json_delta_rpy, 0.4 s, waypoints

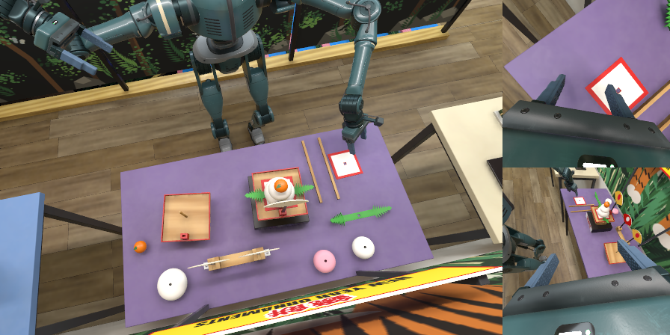R 320 -396 481, 44 66 -61, 90 -25 36, 110. L 615 358 47, 40 26 -88, 55 -83 1, 75. Base. Camera 932 -165 1020, -34 9 -94, 31 95 -3

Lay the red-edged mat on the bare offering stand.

{"right": {"position": {"x": 21.3, "y": -0.8, "z": -16.5}, "rotation": {"roll": 0.3, "pitch": 0.4, "yaw": 4.7}}, "left": {"position": {"x": 16.2, "y": -32.1, "z": 19.2}, "rotation": {"roll": 0.5, "pitch": -0.6, "yaw": 0.0}}, "base": {"forward": 0.1, "left": 0.0, "turn_left": 0.0}}
